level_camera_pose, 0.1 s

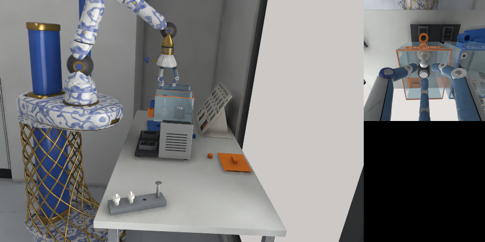R -54 281 1328, 1 100 2, 47 -3 88, 34, tips 0 -25 146, 21 13 147, -21 13 147. Base. Camera 1349, 3 32 95, 100 -9 0
R486570582501600502547497588034t500500500i500500500m500500500 B500500500

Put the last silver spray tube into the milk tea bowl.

R487570582501600502547498588034t500501500
